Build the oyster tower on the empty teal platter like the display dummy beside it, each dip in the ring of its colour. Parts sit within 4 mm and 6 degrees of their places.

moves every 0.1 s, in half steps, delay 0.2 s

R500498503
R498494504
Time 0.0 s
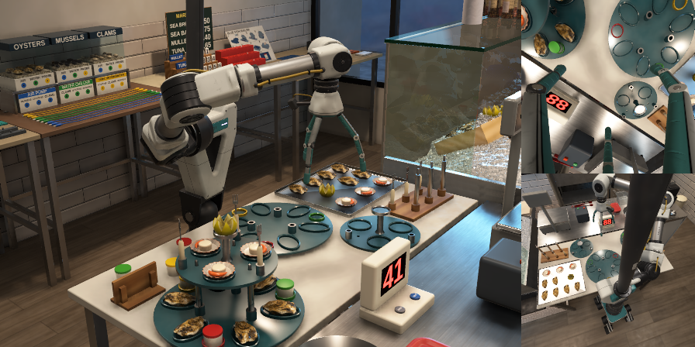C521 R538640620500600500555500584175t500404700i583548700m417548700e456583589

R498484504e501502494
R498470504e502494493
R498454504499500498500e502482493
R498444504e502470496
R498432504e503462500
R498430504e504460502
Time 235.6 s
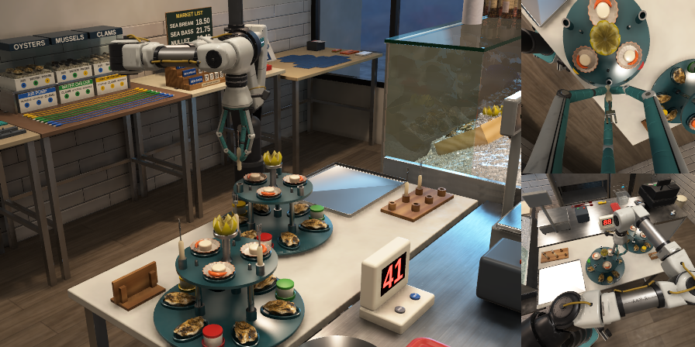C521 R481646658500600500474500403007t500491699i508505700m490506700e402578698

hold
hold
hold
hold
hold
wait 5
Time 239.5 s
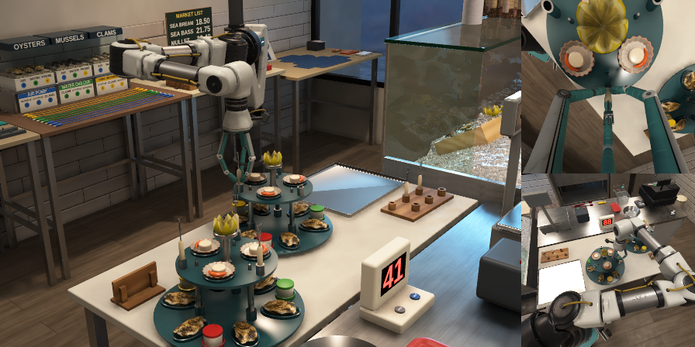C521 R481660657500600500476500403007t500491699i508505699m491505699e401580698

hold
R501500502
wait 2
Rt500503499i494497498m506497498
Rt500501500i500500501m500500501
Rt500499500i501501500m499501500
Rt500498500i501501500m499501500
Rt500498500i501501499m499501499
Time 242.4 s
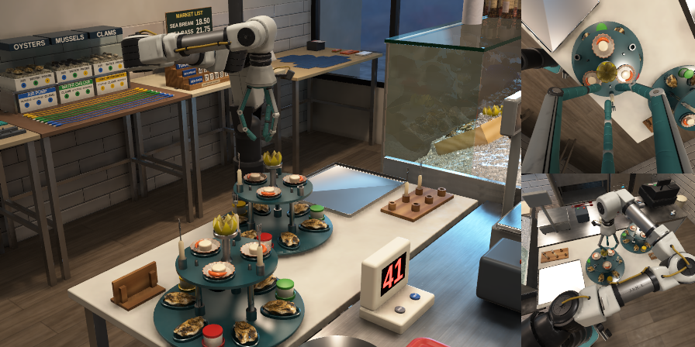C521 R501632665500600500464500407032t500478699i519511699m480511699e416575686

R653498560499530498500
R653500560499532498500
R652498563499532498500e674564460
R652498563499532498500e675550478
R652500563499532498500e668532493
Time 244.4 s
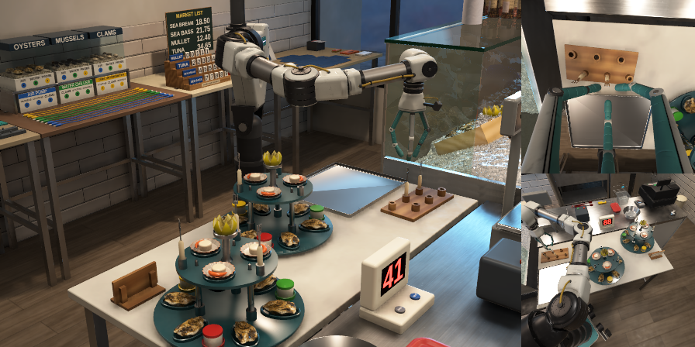C521 R612665707499600500407499464032t500478699i519511699m480511699e526601684

hold
hold
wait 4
R497496503
R495496504
hold
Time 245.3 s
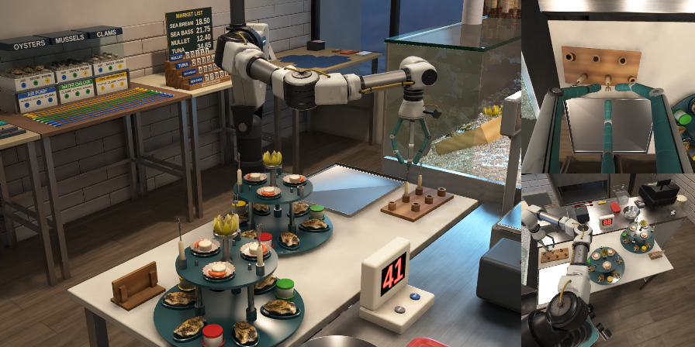C521 R612669707500600500406500466032t500478699i519511699m480511699e526602684

hold
hold
hold
R499512503t500501500i498499500m502499500
R499530503t500505499i493496498m507496498
R497558503t500501500i499499500m501499500
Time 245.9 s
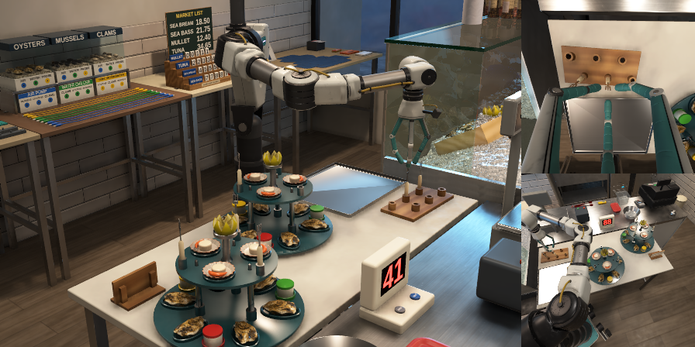C521 R612669707500600500406500466032t500478699i519511699m481511699e526602684

R497576503t500505499i495497499m505497499
R499588503t500499501i503501501m498502501
R499588503
R499574503m497502501
R499556503
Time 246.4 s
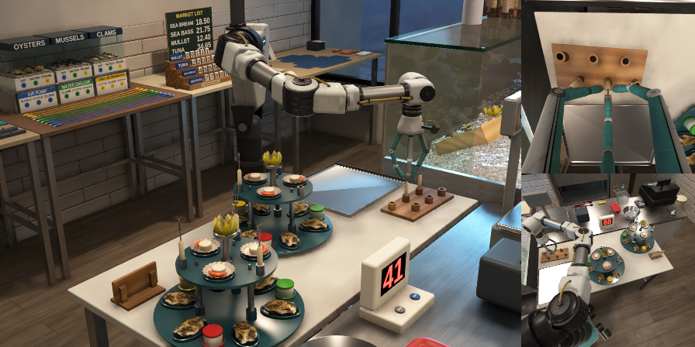C521 R612683707500600500406500466024t500481699i515509699m485509699e526608684

R498530505
R497512503
hold
hold
hold
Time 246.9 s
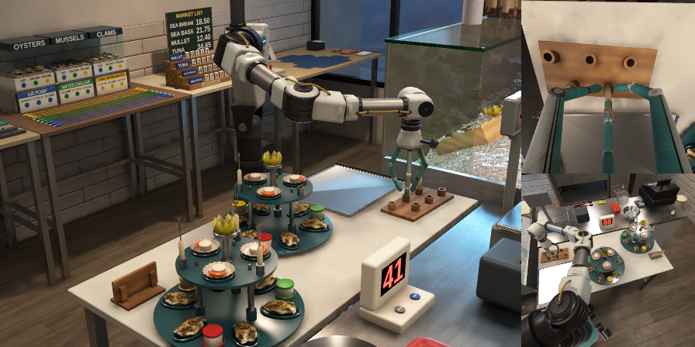C521 R612693707500600500406500466027t500480700i517510699m483510699e526612686

Rt500503500i498499500m502498500
Rt500506500i496498500m504497500
Ri496498500m504497500
Rt500506500i496498500m504498500
Rt500506500i496498500m504498500
Rt500506500i496498500m504498500
Rt500506500i496498500m504498500
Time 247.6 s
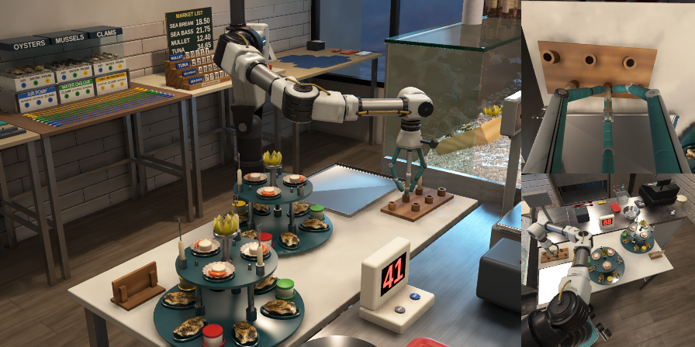C521 R612693707500600500406500466016t500487700i513507699m487507699e525612686

Rt500501500i499500500m501500500
R499498503t500505498i495497498m506496498
Rt500509496i490494496m511493495
hold
Ri490494496
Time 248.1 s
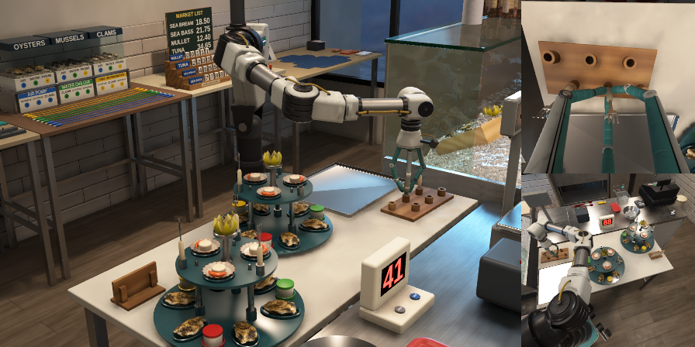C521 R612693707500600500406500466009t500491700i510506700m490506700e525612686

R499494503
R499480503
R499460503
R497432503500504500500
R493410503500508500500
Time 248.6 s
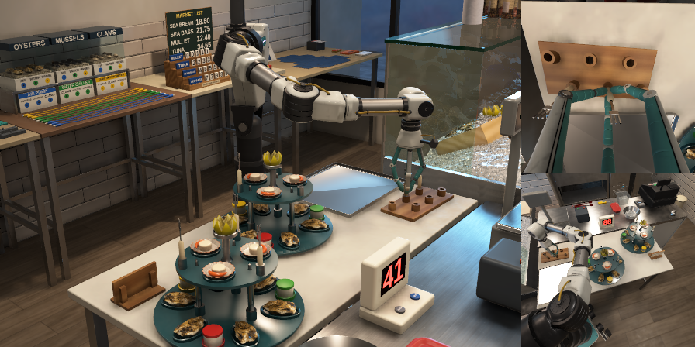C521 R612692707500600500406500466007t500493699i510506699m491506699e525612686

R481386501500516500500
R466368497500524500500
R441364494500530500500
R416372491500532500500
R392392486500534500500
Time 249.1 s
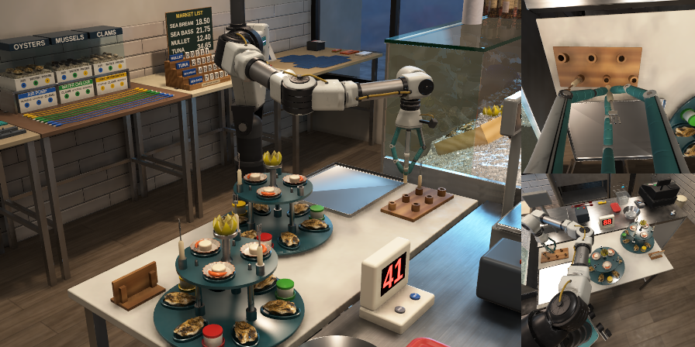C521 R610673706500600500403500474007t500493699i510506699m491506699e523605682

R374412483501536502500
R361434482501538502500
R353452481501538502500
R347468481501538502500i489495496m511494496
R345480480501538502500
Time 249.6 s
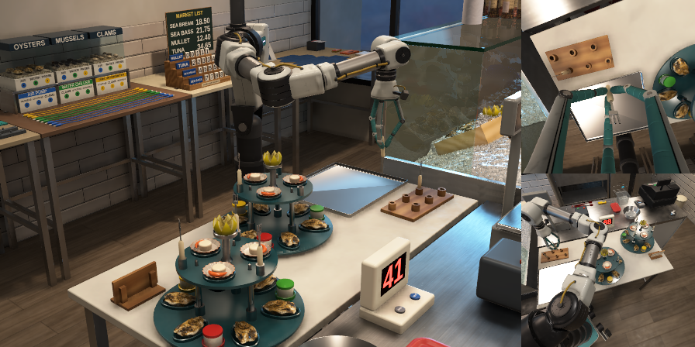C521 R588651703501600500400501499007t500493699i510506699m491506699e506597672

R345488480501540502500
R345494480501540502500
R345496480501538502500
R345496480501536502500
R345496480501534502500e320460531
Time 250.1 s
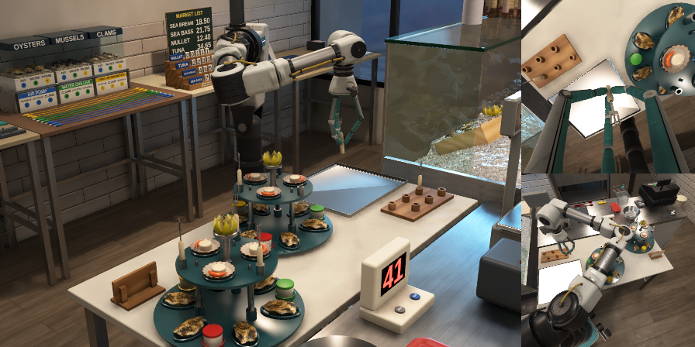C521 R555647698501600500404501528007t500493699i510506699m491506700e474593666

R347498481501534502500e322462550
R355504484501530502500
R370510484501528502500
R405520490501520502500
R439528495501514502500
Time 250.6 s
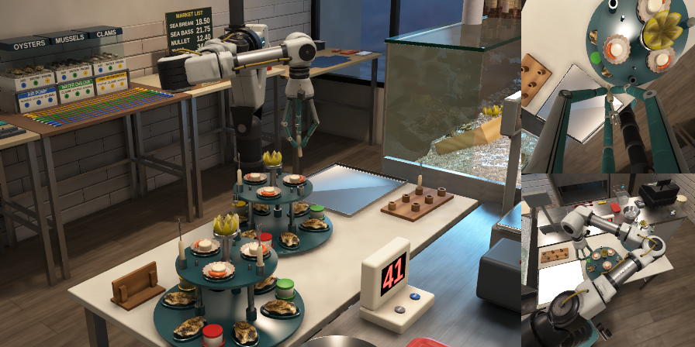C521 R523647692501600499414501551007t500493699i510506699m491506700e436585673

R473522498
hold
R498502501
hold
hold
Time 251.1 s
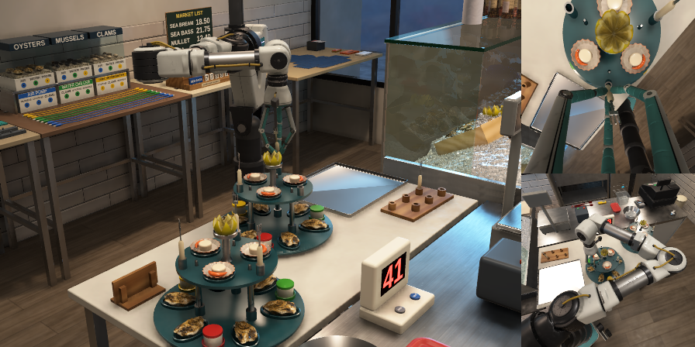C521 R509652691500600500420500560007t500493699i510506699m491506700e421581682

hold
hold
Rt500506498i488495495m511493495
hold
hold
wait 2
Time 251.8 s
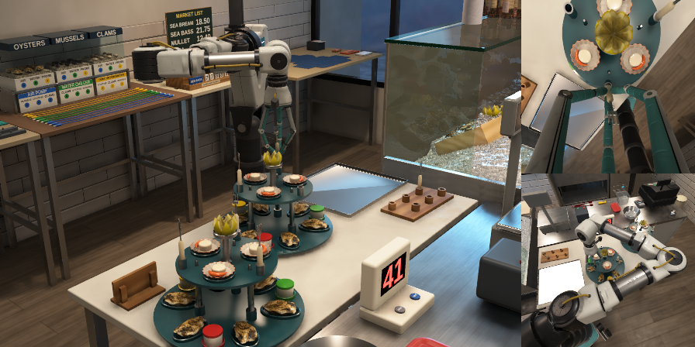C521 R509652690500600500420500559007t500492699i509506699m490506699e421581682

R502498504
hold
hold
Ri490495496m511495496
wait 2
R499500503
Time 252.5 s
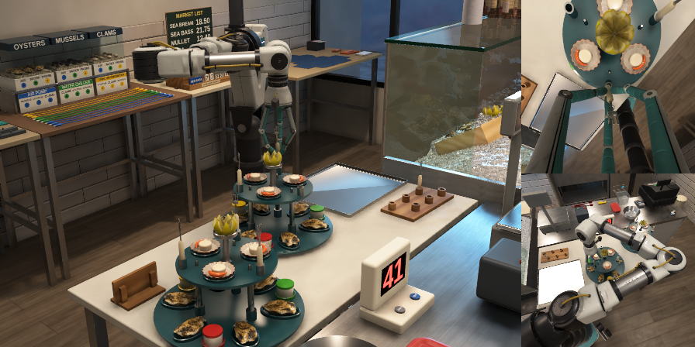C521 R510652690500600500420500559007t500492699i509506699m491506699e421581681

R499504503500498500500
R499508503
R500508504500496500500
R500506504
R500504504
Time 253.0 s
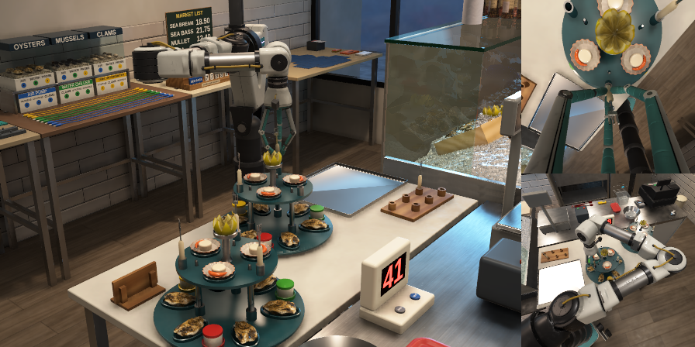C521 R509653690500600500419500559007t500492699i509506699m491506699e421581681

R499504503
R499504503
R499504503m511494495
hold
R502504504
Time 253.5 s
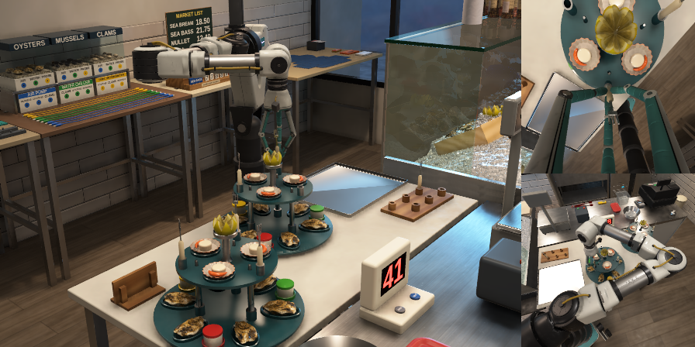C521 R509655691500600500418500558007t500492699i509506699m491506699e421581682

R502508504
R502512504
R499512503
R499512503
R499512503
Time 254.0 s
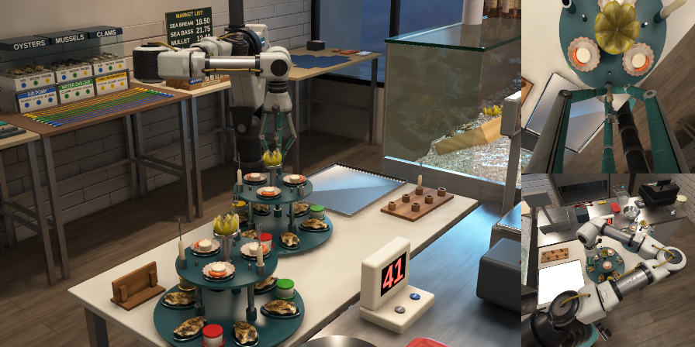C521 R509657691500600500418500558007t500492699i509506699m491506699e421581681

R501512502
R502512504
R499510503
R499508503
R499506503
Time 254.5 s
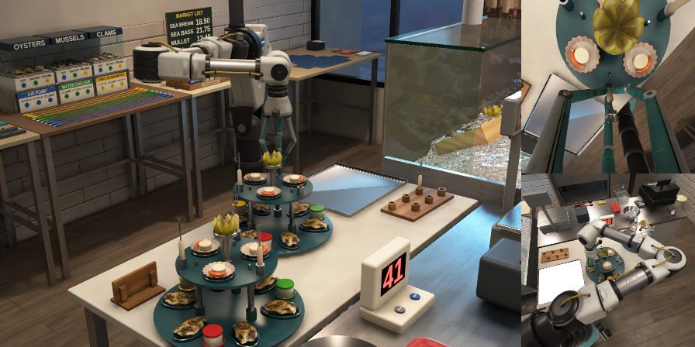C521 R509660691500600500418500558007t500492699i509506699m491506699e421580681

hold
R499498503
hold
hold
hold
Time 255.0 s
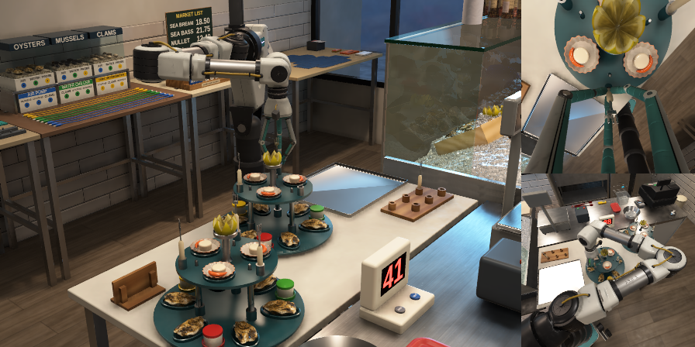C521 R509661690500600500418500558007t500492699i509506699m491506699e421580681

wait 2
Rm510494496
R502498504t500503499i495498498m505497498
Rt500499500i501500500m500501500
Rm499501500
Rt500498500i501501500m499501500
Rt500498500i501501500m498501500
Rt500497500i503502500m497501500
Rt500490500i508504500m492504500
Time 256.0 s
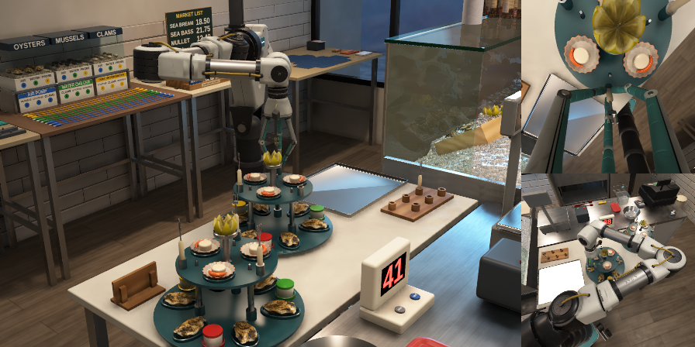C521 R509661691500600500418500558012t500490699i511507699m489507699e422580681

Rt500489500i508504500
Ri504502500
hold
R499486503
R499466503
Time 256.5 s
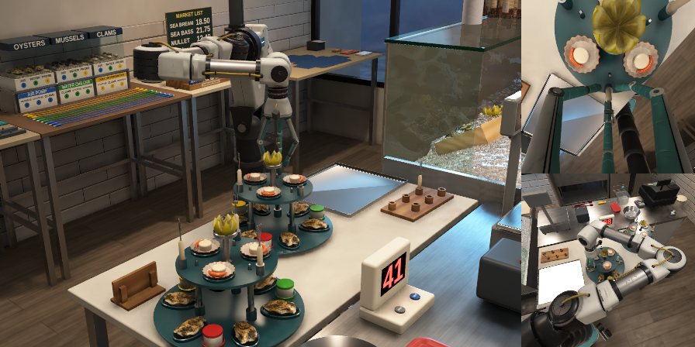C521 R509661691500600500418500558032t500478700i519511699m481511699e422580681

R499432503
R500400504
R509378507500498500500
R524366510500494500500e539516475
R557388518500490500500e589524453
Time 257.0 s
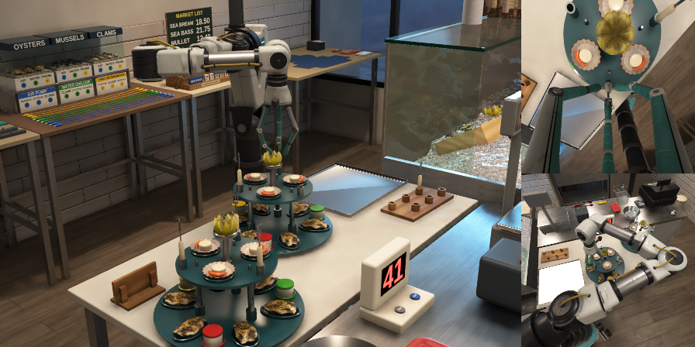C521 R509649690500600500418500558032t500478700i519511699m481511699e421580682

R598428529499484503500
R632468536499478503500
R651490541501476502500
R655496544500474500500
R653498545499474498500
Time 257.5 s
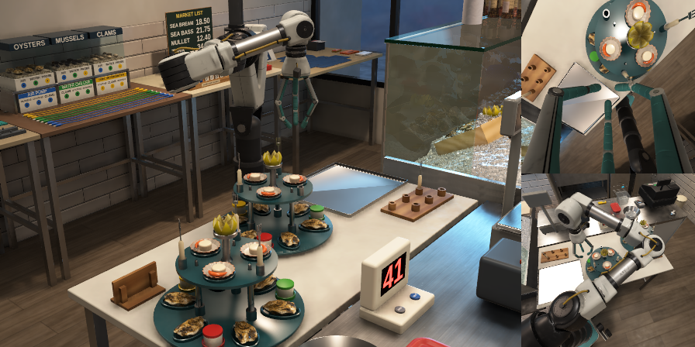C521 R526632695500600500413500549032t500478700i519511699m481511699e442585671

R652496548499472498500e673524495
R652498548499472498500e656500507
R651498546499470498500e641474515
R650498544499470498500
R648502543499470498500
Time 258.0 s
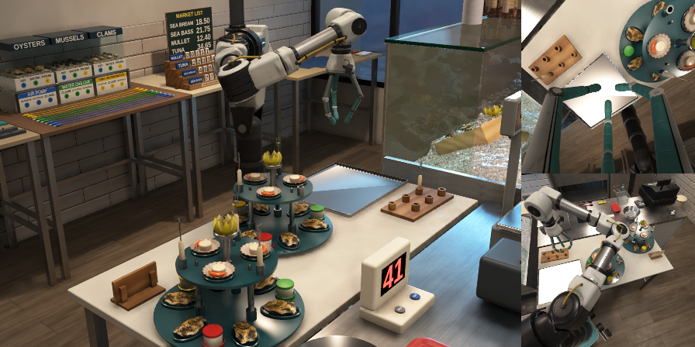C521 R559632704499600500405499531032t500478700i519511699m481511699e483591667

R649510542499472498500
R649518542499472498500
R648528543499472498500
R643540543499472498500
R636556541498472496500
